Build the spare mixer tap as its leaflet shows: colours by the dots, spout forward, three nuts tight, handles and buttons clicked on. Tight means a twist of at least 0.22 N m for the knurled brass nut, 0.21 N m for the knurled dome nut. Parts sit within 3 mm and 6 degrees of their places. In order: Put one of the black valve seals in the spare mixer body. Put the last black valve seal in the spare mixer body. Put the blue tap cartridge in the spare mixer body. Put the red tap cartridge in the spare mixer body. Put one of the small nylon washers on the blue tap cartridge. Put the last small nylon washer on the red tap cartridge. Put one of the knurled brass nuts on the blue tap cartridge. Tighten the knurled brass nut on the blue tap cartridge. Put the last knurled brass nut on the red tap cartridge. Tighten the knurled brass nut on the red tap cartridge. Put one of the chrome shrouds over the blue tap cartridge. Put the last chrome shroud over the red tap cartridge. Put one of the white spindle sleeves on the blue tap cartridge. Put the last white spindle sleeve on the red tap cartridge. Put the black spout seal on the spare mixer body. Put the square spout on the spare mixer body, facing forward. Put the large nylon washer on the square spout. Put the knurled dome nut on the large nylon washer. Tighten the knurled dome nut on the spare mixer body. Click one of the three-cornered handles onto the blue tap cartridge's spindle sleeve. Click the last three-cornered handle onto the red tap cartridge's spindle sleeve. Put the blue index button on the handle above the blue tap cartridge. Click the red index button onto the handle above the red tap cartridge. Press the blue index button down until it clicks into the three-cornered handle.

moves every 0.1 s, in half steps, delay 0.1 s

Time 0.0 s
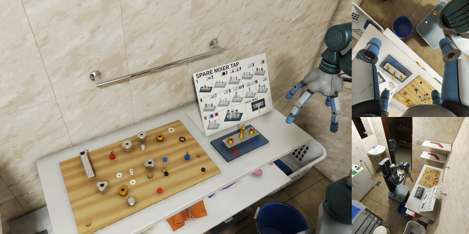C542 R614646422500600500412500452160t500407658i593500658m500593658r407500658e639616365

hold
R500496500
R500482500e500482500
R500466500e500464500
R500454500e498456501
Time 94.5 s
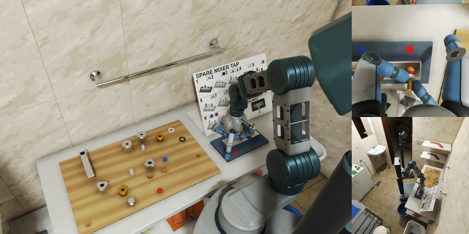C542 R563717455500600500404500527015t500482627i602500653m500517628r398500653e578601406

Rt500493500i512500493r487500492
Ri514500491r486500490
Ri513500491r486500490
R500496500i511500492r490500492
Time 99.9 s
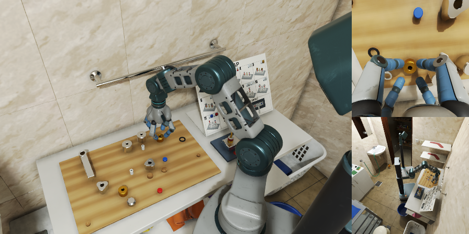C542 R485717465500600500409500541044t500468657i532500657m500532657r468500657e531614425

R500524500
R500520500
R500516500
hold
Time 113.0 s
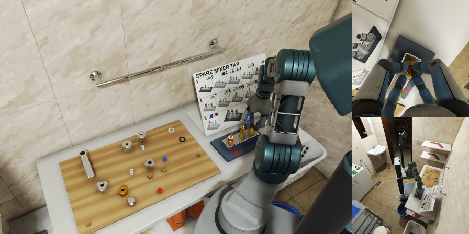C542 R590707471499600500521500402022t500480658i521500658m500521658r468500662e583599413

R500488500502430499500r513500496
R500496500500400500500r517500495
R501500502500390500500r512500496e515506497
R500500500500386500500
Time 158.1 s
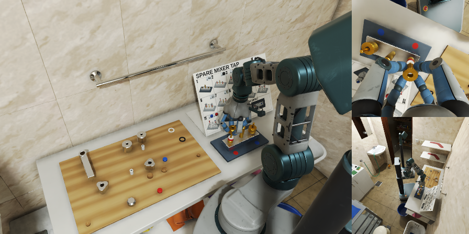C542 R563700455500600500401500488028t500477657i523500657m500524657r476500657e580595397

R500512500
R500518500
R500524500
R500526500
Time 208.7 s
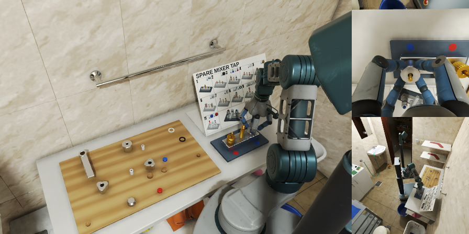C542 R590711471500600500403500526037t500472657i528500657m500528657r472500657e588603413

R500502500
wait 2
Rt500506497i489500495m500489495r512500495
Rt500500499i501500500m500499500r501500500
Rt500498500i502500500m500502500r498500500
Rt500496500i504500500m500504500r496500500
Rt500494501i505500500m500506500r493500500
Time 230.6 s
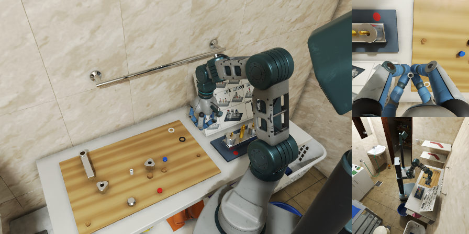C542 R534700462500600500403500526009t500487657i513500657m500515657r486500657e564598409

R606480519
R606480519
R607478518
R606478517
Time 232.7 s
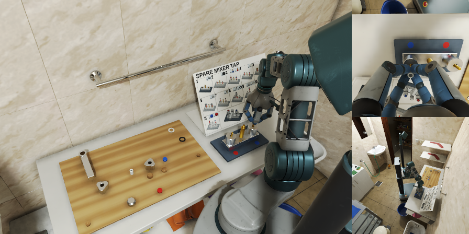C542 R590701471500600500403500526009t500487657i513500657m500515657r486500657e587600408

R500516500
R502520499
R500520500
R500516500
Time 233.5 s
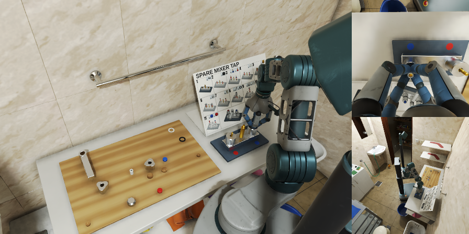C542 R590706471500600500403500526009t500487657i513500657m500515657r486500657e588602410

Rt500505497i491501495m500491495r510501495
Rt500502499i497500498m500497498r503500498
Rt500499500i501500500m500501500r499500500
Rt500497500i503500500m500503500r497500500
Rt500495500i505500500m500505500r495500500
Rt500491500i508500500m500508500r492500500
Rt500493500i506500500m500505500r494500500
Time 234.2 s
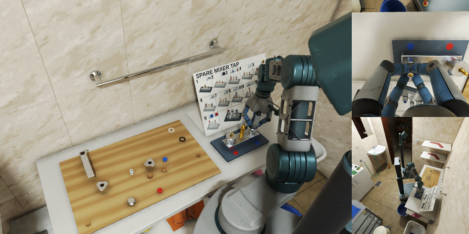C542 R590706471500600500403500526015t500484657i517500657m500518657r483500658e588602410

Rt500496500m500502500r497500500
hold
R500492500
R500482500
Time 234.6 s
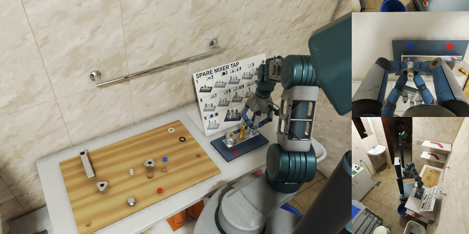C542 R590706471500600500403500526027t500477657i522500657m500523657r477500658e588602410

R500472500
R497464500
R490454497
R479450491
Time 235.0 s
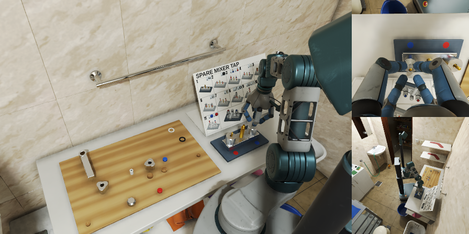C542 R590699471500600500403500526026t500477657i522500657m500523657r477500658e588600408

R450458479
R422474468
R403492462
R398506458
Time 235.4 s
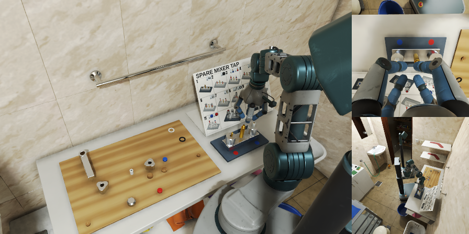C542 R578692466500600501404500526026t500477657i522500657m500523657r477500658e584597401

R397514457
R394514456
R394514456
R395514458
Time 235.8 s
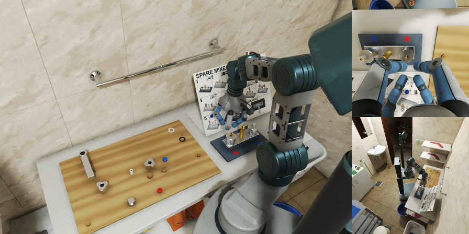C542 R555694457501600501404500526026t500477657i522500657m500523657r477500658e578595397

R397514457
R394514456
R394514456
R395514458e460506517
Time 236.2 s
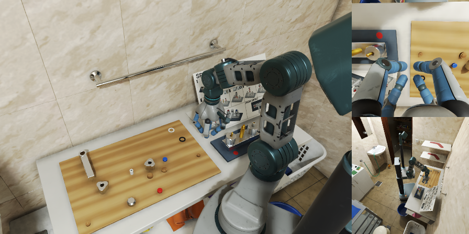C542 R533698447501600500404500526026t500477657i522500657m500523657r477500658e570594398

R395512458
R398512455
R394514456
R395514458
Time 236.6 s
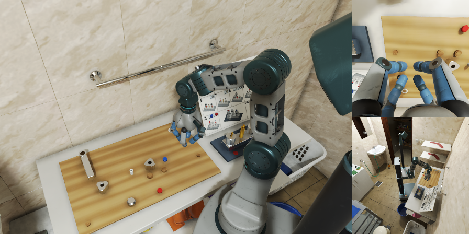C542 R510700438501600500404501526026t500477657i522500657m500523657r477500658e560596401

R395514458
R395514458
R394514456
R397514457
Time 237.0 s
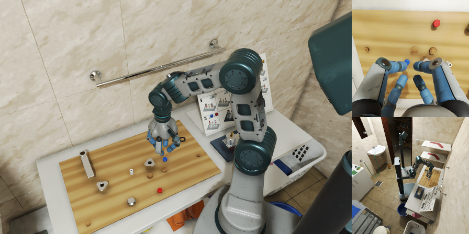C542 R488704429501600500404501526026t500477657i522500657m500523657r477500658e544598404

R398514458
R403514462
R418518466
R436522473
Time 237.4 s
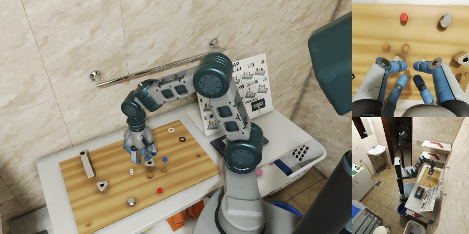C542 R467707421501600500403501526026t500477657i522500657m500523657r477500658e526601405

R458526483e460522499
R477528492e478520501
R493518498
hold
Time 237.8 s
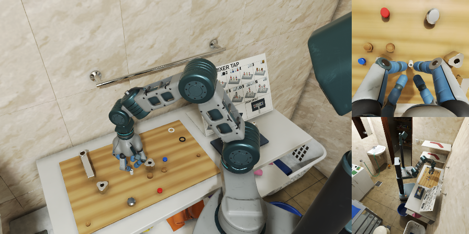C542 R459712417501600500403501526026t500477657i522500657m500523657r477500658e517606404

hold
hold
hold
R500510500500502500500
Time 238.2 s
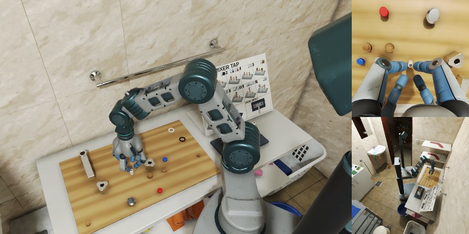C542 R459712417500600500403500526026t500477657i522500657m500523657r477500658e517606404

R500518500
R500522500
R498520501
R500522500
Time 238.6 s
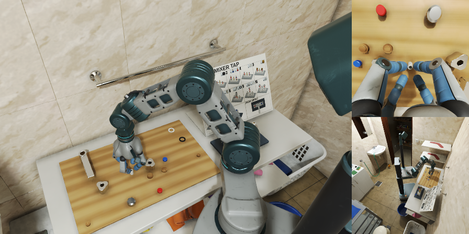C542 R459716417500600500404500527026t500477657i522500657m500523657r477500658e515607405

R500524500
R500526500
R500524500
R500520500
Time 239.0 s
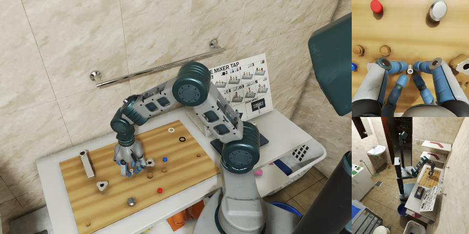C542 R459721417500600500404500527026t500477657i522500657m500523657r477500658e513609405

R500514500
R500508500
hold
hold
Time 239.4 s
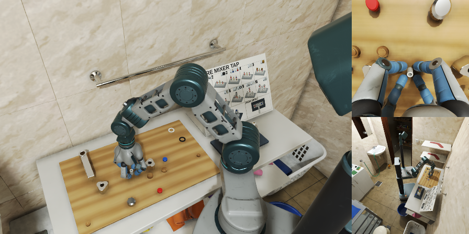C542 R458724417500600500404500527026t500477657i522500657m500523657r477500658e511610406

hold
Rt500504500i495500500m500496500r505500500
hold
Rt500505500i495500500m500496500r505500500
Rt500505500i495500500m500496500r506500500
Rt500505500i495500500m500496500r506500500
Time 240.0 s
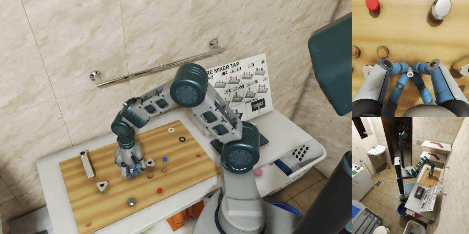C542 R459724417500600500404500527019t500481657i518500657m500519657r482500658e511610406

Rt500505500i495500500m500496500r506500500
Rt500501500i500500499m500496500r501500499
Rt500501499i497500498m500499499r504500498
Rt500504498i492500496m500495497r508500496
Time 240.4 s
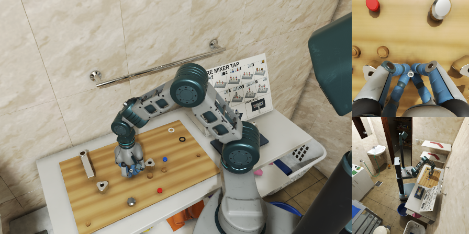C542 R459724417500600500404500527012t500485658i516500658m500516658r485500659e511610406

Rt500508496i488500494m500491495r513500494
Rt500508496i486500493m500489494r514500493
hold
R500496500
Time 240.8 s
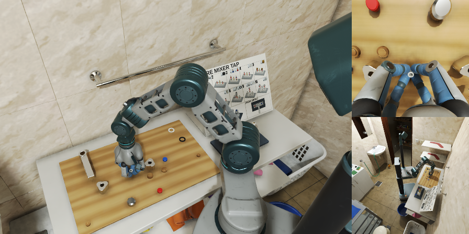C542 R459724417500600500404500527009t500487657i515500657m500515657r487500658e511610406

R500492500i487500494
R500484500
R500478500
R500474500
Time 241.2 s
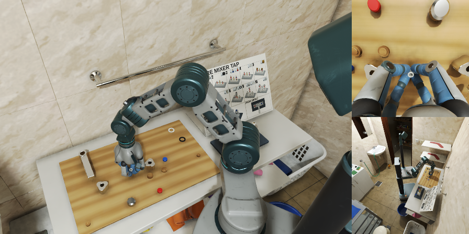C542 R459722417500600500404500527009t500487657i514500657m500515657r487500658e512610405

R500472500
R500472500
R500472500
R500478500
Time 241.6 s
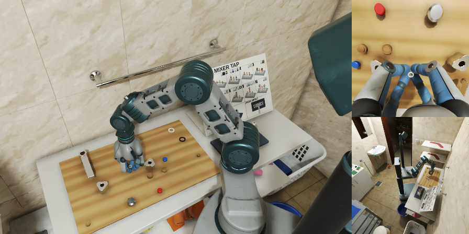C542 R459716417500600500404500527009t500487657i514500658m500515657r487500658e515607405

hold
hold
hold
R518496507
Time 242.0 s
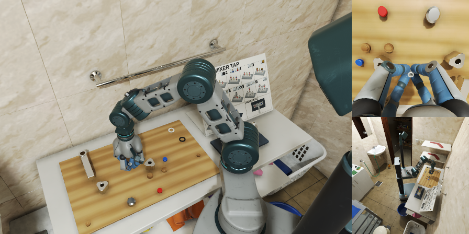C542 R459713417500600500404500527009t500487657i514500658m500515657r487500658e516606404

R538492515
R561488522
R577486528
R588484532
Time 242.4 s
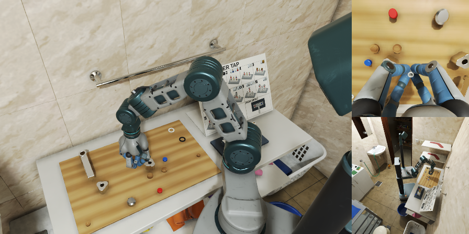C542 R466712420500600500404500527009t500487657i514500658m500515657r487500658e522604405

R595482535
R599482537
R599480537
R599480537
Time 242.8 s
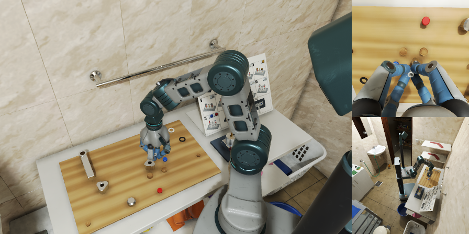C542 R486708427499600500404499527009t500487657i514500658m500515656r487500658e539599405

R600482536
R600482536
R599482537
R598482535
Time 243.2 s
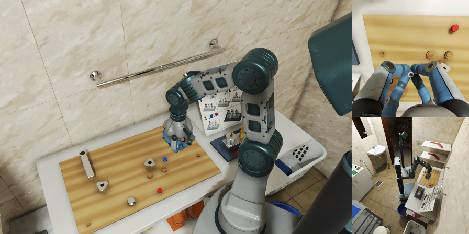C542 R507704435499600500404499527009t500487657i514500658m500515656r487500658e555596402

R599482537
R599480537
R599480537
R598482535
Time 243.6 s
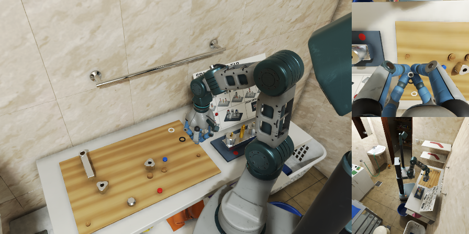C542 R528700443499600500404499527009t500487657i514500658m500515657r487500658e568595398

R598482535
R595482535e539502492
R589484534
R577494528
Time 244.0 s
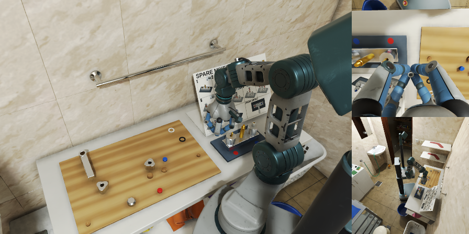C542 R549696450500600500404500527009t500487657i514500658m500515657r487500658e577594395

R559504524
R539514516
R523520508
R508514504
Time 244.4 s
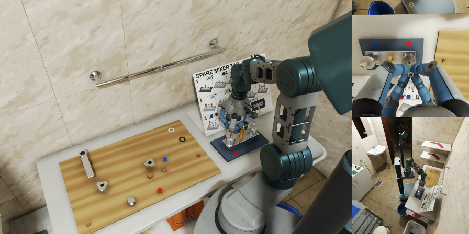C542 R562697455500600500404500527009t500487657i514500658m500515657r487500658e580595396

R503506500
hold
hold
R497504500
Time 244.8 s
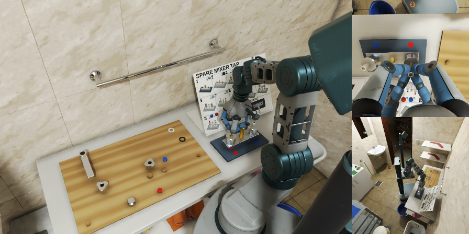C542 R564699456500600500404500527009t500487657i514500658m500515657r487500658e580595397

R497510500i486500493m501489495
R499512498
R499510498
R500508500
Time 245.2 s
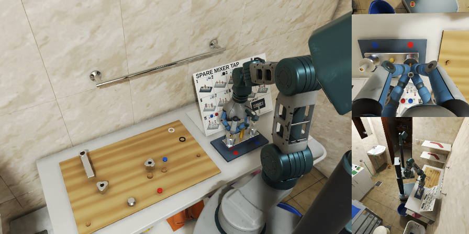C542 R563700456500600500404500527009t500487657i514500657m500515657r487500658e580596398

R500510500
R500516500
R498522501
R498520501
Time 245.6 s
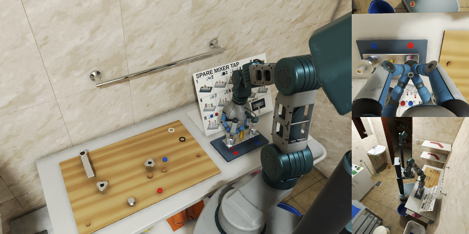C542 R563703455500600500404500527009t500487657i514500657m500515657r487500658e580596399

R498516501
hold
hold
R498502501
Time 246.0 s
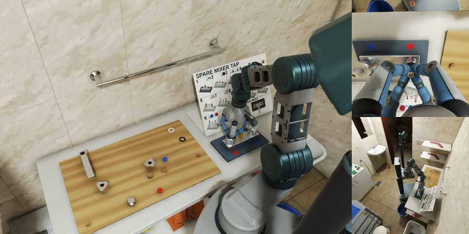C542 R563706456500600500404500527009t500487657i514500657m500514657r487500658e579596401

hold
Rt500505498i490500495m501492496r510500495
Rt500502499i497500498m500497498r503500498
Rt500499500i501500500m500501500r499500500
Rt500497500i503500500m500503500r497500500
Rt500495500i505500500m500505500r495500500
Rt500492500i507500500m500508501r491500500
Rt500494500m500505501r493500500
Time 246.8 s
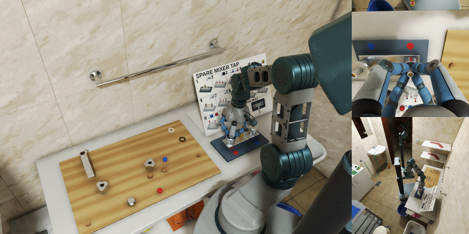C542 R563706456500600500404500527017t500482657i519500658m500518657r483500658e579597401

Ri503500500r496500500
R500498500
R500492500
R500482500
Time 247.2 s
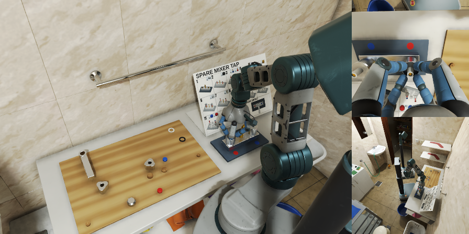C542 R563706456500600500404500527026t500477657i523500658m500522658r477500658e579597401

R500470500
R500462500
R500458500
R500460500
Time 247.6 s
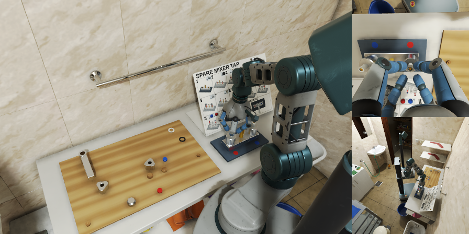C542 R563699456500600500404500527026t500477657i523500658m500522658r477500658e580595398

R500476500
hold
hold
Ri501500500m500501500
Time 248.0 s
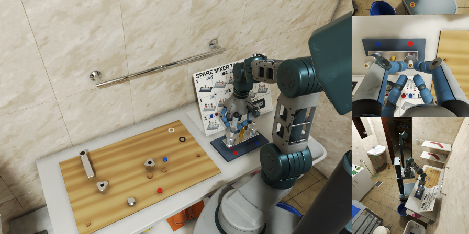C542 R563695456500600500404500527026t500477657i523500658m500522658r477500658e580595395

Rt500490504i515500504m500511504r485500504
Rt500467507i550500506m500533507r450500505
Rt500450504i576500495m500556503r424500495
Rt500444496i574500484m500559496r426500484
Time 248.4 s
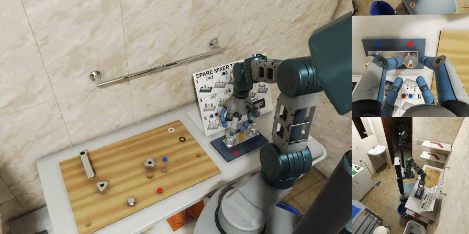C542 R563695456500600500404500527068t500455664i552500665m500542663r448500664e580595395

Rt500461493i550500481r445500477
Rm500521494r470500482
Rt500494498i513500490
Ri508500493r493500493
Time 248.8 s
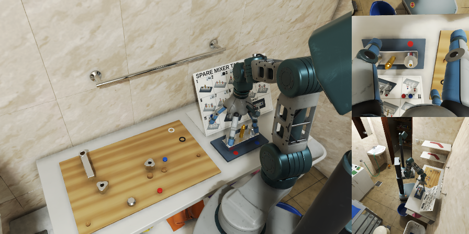C542 R563695456500600500404500527160t500407658i614500646m500591658r381500643e580595395

Rt500506500i508500493m500495500r496500496
Rt500512500m500488500
Rt500511500
Rt500511499m500490499
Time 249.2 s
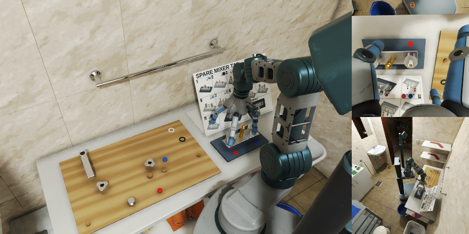C542 R563695456500600500404500527150t500416658i623500639m500585658r377500638e580595395

Rt500511500i501500499m500490500
Rt500511500m500489500
Rt500512500m500489500
Rt500512500m500489500
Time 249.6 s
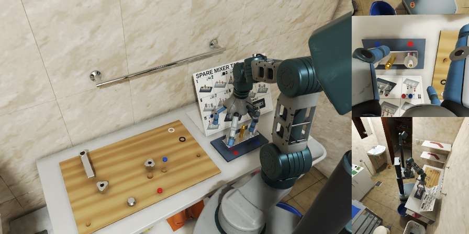C542 R563695456500600500404500527124t500430658i624500638m500572658r376500638e580595395

Rt500512500m500489500
Rt500512500m500489500
Rt500512500m500489500
Rt500512498m500488500
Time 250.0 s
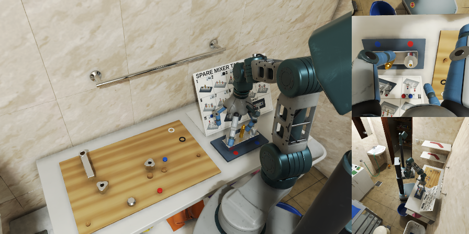C542 R563695456500600500404500527095t500445658i624500638m500559658r376500638e580595395

Rt500512488m500488500
Rt500511480m500488491
Rt500513474m500487480
Rt500511481m500486471
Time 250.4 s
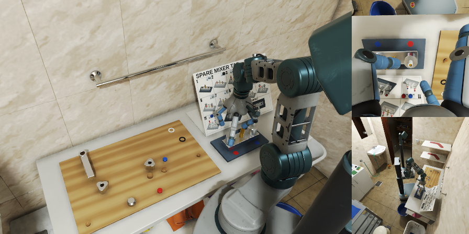C542 R563695456500600500404500527064t500462642i624500638m500544653r376500638e580595395

Rt500504491m500489478
Rt500502498m500497488
Rm500497496
Rt500501500m500502501
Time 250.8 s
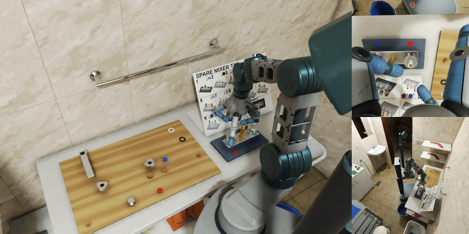C542 R563695456500600500404500527043t500470628i624500638m500532628r376500638e580595395

Rt500504497i499500501m500495496r501500501
Rt500501500i500500499m500497499r499500500
Rm500498499
Rt500499500i501500499
R497500500
R482500496500498500500
